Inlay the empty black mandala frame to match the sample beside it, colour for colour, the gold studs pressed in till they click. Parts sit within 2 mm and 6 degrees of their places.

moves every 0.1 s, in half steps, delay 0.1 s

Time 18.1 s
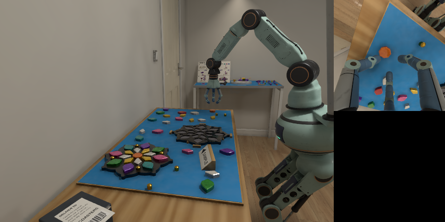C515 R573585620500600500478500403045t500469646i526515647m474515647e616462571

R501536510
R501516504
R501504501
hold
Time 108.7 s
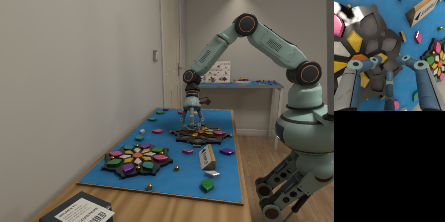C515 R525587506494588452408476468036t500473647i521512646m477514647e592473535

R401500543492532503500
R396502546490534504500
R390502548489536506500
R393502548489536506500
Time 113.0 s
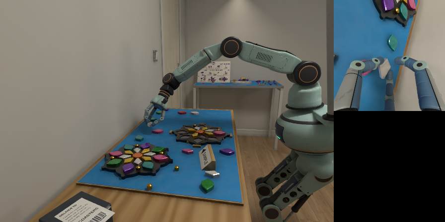C515 R476585523452575454413465534030t500478647i519511646m479513647e579497543

R617500459501490499500
R616500460501490499500
R616500460501490499500
R614500461500490500500
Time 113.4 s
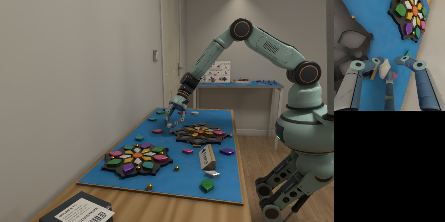C515 R502585515455575452411464527030t500478647i519511646m479513647e589477540

R617500459500490500500
R613504460503490500500
R605508463503490500500
R590514469500492500500
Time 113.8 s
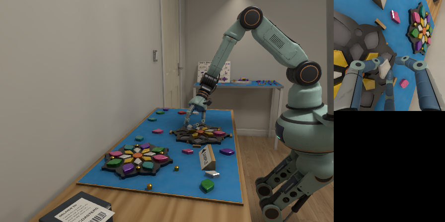C515 R527586507457576451410462521030t500478647i519511646m479513647e598466537

R565522477
R535524487499496499500
R514518494
R504510499
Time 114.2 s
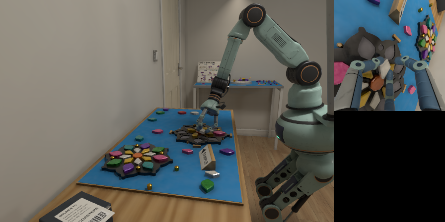C515 R539590503458575449409462518030t500478647i519511646m479513647e600463535

hold
hold
hold
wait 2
R500504500500496500500
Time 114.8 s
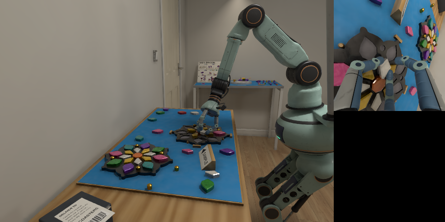C515 R539591503459575449409462518030t500478647i519511646m479513647e600464535

R501508499500490500500
R500510497500488500500
R499510499500488500500
R500508500500490500500
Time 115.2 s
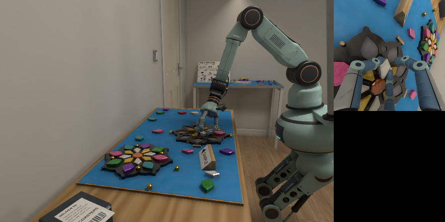C515 R539592502462575446408462512030t500478647i519511646m479513647e598466536

R500506500
hold
hold
hold
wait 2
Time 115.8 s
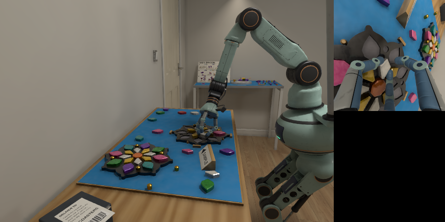C515 R539593502464575445408462509030t500478647i519511646m479513647e597467536

hold
R500502500
R500504500
R500504500
hold
R500502500
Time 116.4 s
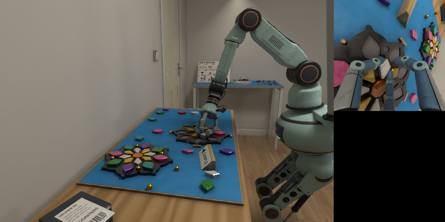C515 R539594502464575445408462509030t500478647i519511646m479513647e596467536

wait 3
Rt500501500m500499500
Rt500501500m500500501
Rt500498500i502501500m498501500
R500500500t500497500
hold
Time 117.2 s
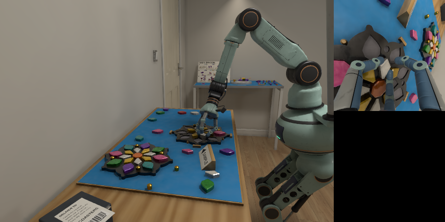C515 R539594502464575445408462509030t500478647i519511646m479513647e596468536

Rm498501500
R500498500t500498500
R500490500m497502500
R499476504500502500500m498501500
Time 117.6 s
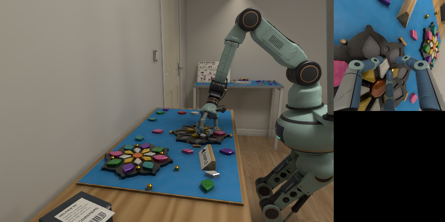C515 R539594502464575445408462509034t500475646i521512646m477514646e597467536

R496460513500504500500t500499500i501500500m500499500
R485458533500506500500m501499500
R472470559500512500500i501501501
R461486585499516499500i501501501
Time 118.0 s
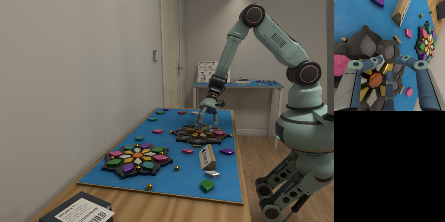C515 R537586507462575447408462512036t500474646i522512646m477514646e602462539

R455496602499518499500
R451500612500522497500
R449500610501522499500
R449500613500522500500
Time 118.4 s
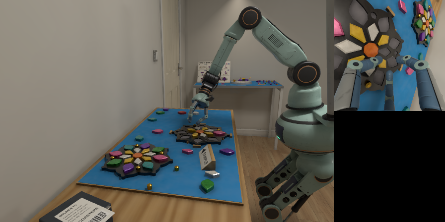C515 R528585527456576451410464524037t500474646i523513647m477514646e601465546

R451500612500522500500
R448500615501524499500
R448500612500524500500
R448502612500522500500
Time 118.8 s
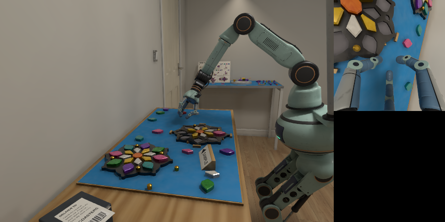C515 R516585553450576459415465539037t500474646i523513647m477514646e599470556

R449502610500522500500
R449500610500524500500
R448500615500524500500
R448500612500522500500
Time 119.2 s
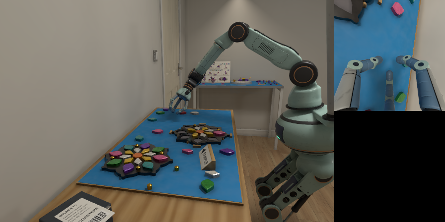C515 R505585578444576467422466553037t500474646i523513647m477514646e596480566

R448500612500522500500
R448504612500524500500
R451508609500522500500
R455514596500520500500
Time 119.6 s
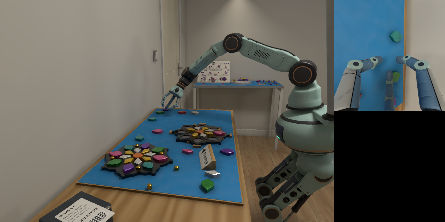C515 R492585606440577477433468567037t500474646i523513647m477514646e592499578

R465522575500516500500
R475524548501510501500
R487518521500506503500
R494510506
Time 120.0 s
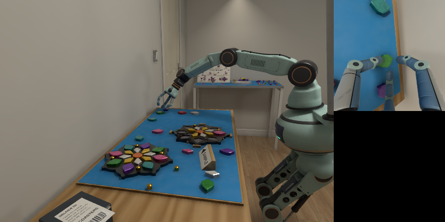C515 R486589620439577482439469573037t500474646i523513647m477514646e590512583

hold
hold
hold
R500500500
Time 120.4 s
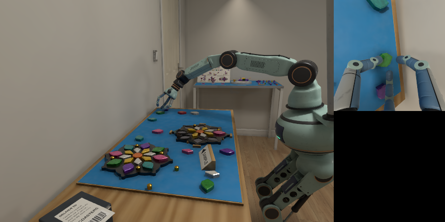C515 R485590621438577483440468574037t500474646i523513647m477514646e590514583

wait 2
R497502500t500494500i506503500m495503500
R493504499t500491500i508504500m493504500
R490508496i507504500
R487512496501498501500m496502500
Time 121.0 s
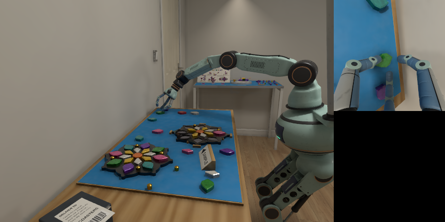C515 R484591620438577483440468574045t500469646i526515647m474515646e590515583

R487514496
R487514496500498500500
R489514497
R490514499
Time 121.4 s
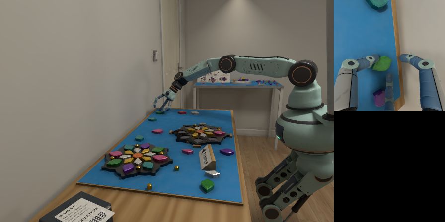C515 R482593620438577482439468573054t500465646i530517647m470517646e589521583

R493510499
hold
R500502500
hold
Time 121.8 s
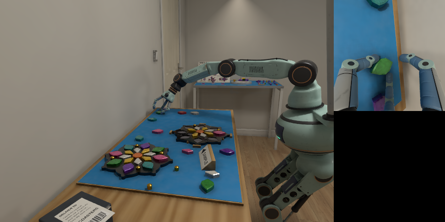C515 R480595619438577482439468572054t500465646i530517647m470517646e588526583

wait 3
Rt500505500i495497500m504498500
hold
Rm504498500
Rt500505500i496498500m504497500
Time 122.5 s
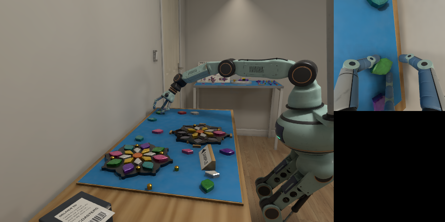C515 R480595619438577482439468572046t500469646i527515647m473516647e588526583

Rt500501500i498499500m501499500
Rt500502499i497499499m502498499
R500496500t500501499
R500488500t500503499i497498499m504497499
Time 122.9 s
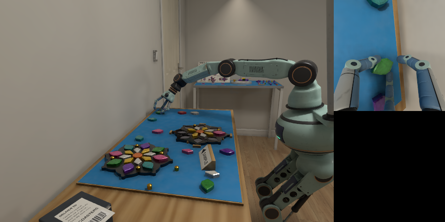C515 R480595619438577482439468572043t500470646i524514646m474516647e588526583

R504474496
R510456490500498500500
R521448473500494500500
R541460450500490500500
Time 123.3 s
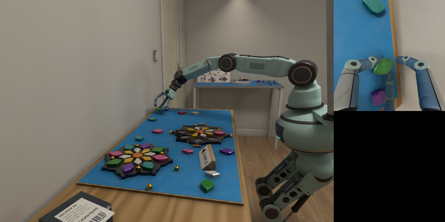C515 R482588618438576482438467572040t500470646i521512646m475516647e589518582

R556478429499486499500
R569490416500482497500
R576498409500480497500
R576500406499480499500
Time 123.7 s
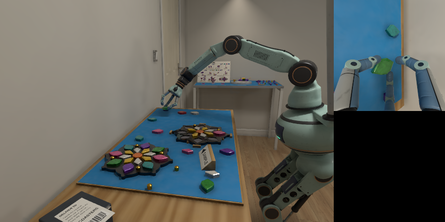C515 R495584602440576475431467565040t500470646i521512646m475516647e593494576

R576500406499480499500m502496499
R576500406499480499500
R577500405499480499500
R573500409499480499500
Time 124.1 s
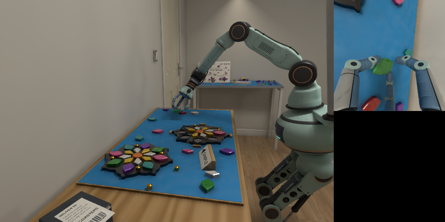C515 R515584579445576467422467553040t500470646i521512646m474515647e600475566

R573500406499480499500
R573500406499480499500
R575500408499480499500
R576500406499480499500
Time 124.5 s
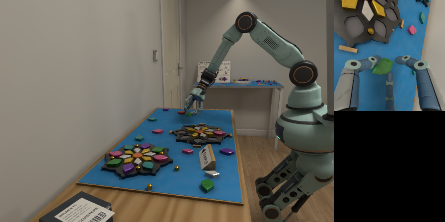C515 R529584561449576460416467543040t500470646i521512646m474515647e604467561

R573500406499480499500
R573500406499480499500
R570504412499480499500
R563510422499482499500
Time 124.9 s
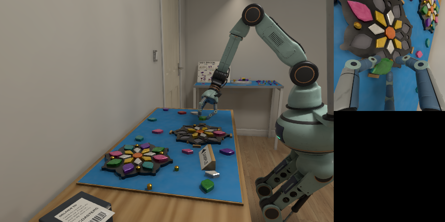C515 R546584540455577454411467531040t500470646i521512646m474515647e609460553

R549518439499486499500
R531528460499492499500
R514528480499496499500
R506520491
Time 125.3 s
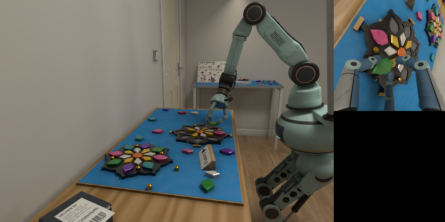C515 R556589529460577450408468524040t500470646i521512646m474515647e608459549

R501510499
hold
hold
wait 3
R501506501
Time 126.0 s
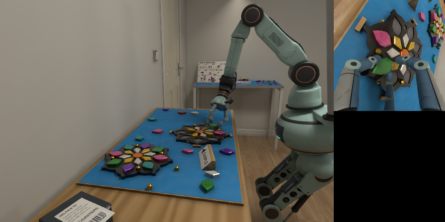C515 R556591528460577449408468523040t500470646i521512646m474515647e606461550

R501510501
R501510501
R500508500
hold
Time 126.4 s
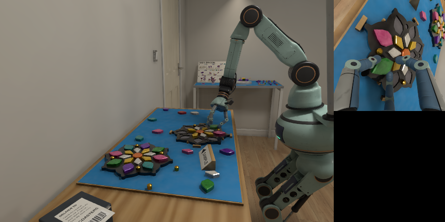C515 R556593528460577449408468523040t500470646i521512646m474515647e605462551

hold
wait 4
R500502500
R500506500
R500506500
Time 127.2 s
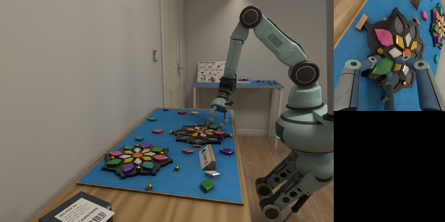C515 R556593528460577449408468523040t500470646i521512646m474515647e604463551

R500504500
hold
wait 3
R500502500t500501500m501498500
Rt500499500m501500500
